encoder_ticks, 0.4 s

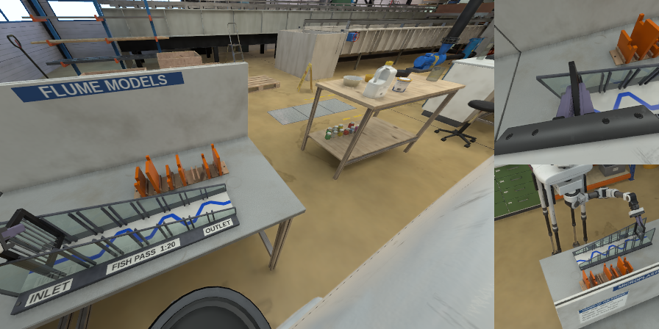R joints -105 74 68 109 93 63 6, 688 367 201, 80 -8 -60, -10 -100 0, 11. Torso joints 642. Base. Camera 243 -41 590, 65 -36 -67, -49 -87 0
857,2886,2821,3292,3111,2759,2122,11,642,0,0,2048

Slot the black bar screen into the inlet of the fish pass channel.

838,2840,2867,3300,3148,2734,2147,0,642,0,0,2048
